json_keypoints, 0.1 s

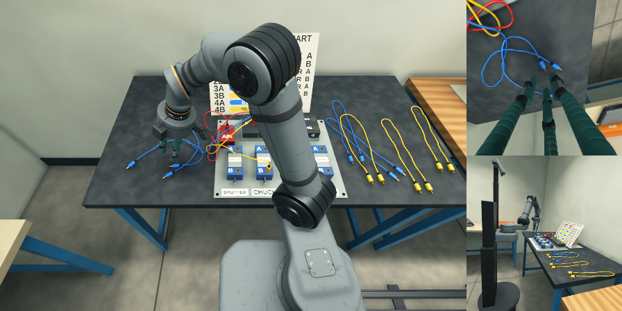R 445 373 91, 3 31 -95, -90 -40 -15, 32. Base. Head 0 55. Camera 12 169 689, 57 0 -82, 0 -100 0
{"arm": {"points": [441.6, 335.4, 205.0, 468.1, 382.9, 95.0, 421.3, 362.2, 87.0]}, "base": [0.0, 0.0, 0.000], "head": [-0.002, 0.960]}

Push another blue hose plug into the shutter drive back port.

{"arm": {"points": [449.0, 320.8, 188.1, 466.4, 383.7, 84.1, 423.0, 357.4, 73.8]}}
